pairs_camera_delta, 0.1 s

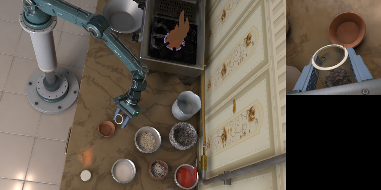R -107 124 1428, -41 77 48, -70 -61 38, 47. Camera 1429, 18 -38 -91

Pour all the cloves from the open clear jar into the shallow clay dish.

position x=+0 y=+0 z=+0 grip=-3
